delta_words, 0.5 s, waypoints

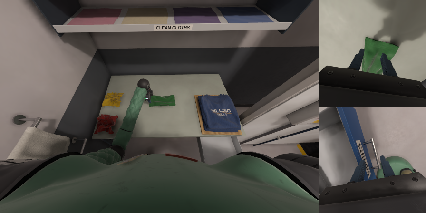R 495 874 -56, 18 97 17, -3 18 -98, 40. L -91 781 559, 14 99 8, -2 -7 100, 45. Base. Head 0 58. Camera 1664, 0 85 53, 100 0 0

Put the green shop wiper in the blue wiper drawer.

R left 18 up 32 away 28 cw 5 tipleft 3 close 1 L right 0 B500500500 E500499
